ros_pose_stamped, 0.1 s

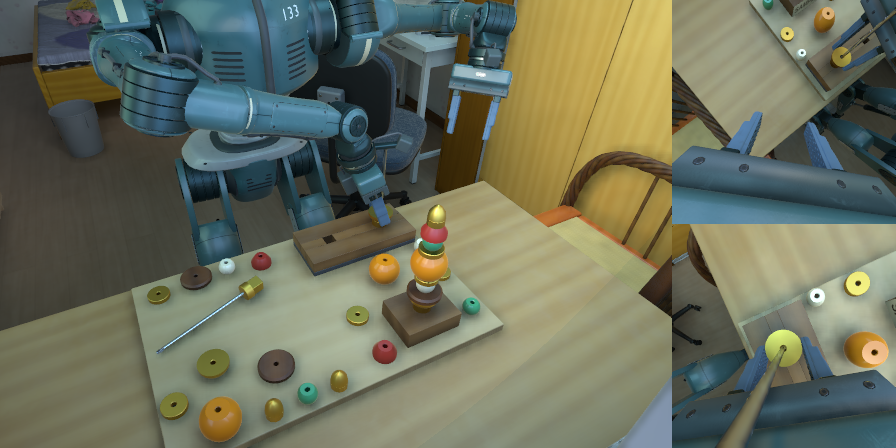R 336 139 861, 6 34 -94, 98 -18 0, 47. L 306 357 969, 27 -32 -91, -76 -65 0, 60. Base. Camera 958 -255 1404, -71 34 -62, 44 90 0
right_pose: {position: {x: 0.3359, y: 0.1389, z: 0.8607}, orientation: {x: -0.757, y: -0.630, z: -0.133, w: 0.111}}
right_gripper: {position: 0.0465}
left_pose: {position: {x: 0.3061, y: 0.3570, z: 0.9689}, orientation: {x: 0.885, y: -0.411, z: 0.197, w: 0.091}}
left_gripper: {position: 0.0597}
base: {forward: 0.0000, left: 0.0000, turn_left: 0.000}

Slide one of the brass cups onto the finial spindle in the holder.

right_pose: {position: {x: 0.3369, y: 0.1390, z: 0.8598}, orientation: {x: -0.757, y: -0.630, z: -0.133, w: 0.111}}
right_gripper: {position: 0.0565}
left_pose: {position: {x: 0.3062, y: 0.3571, z: 0.9689}, orientation: {x: 0.885, y: -0.411, z: 0.196, w: 0.091}}
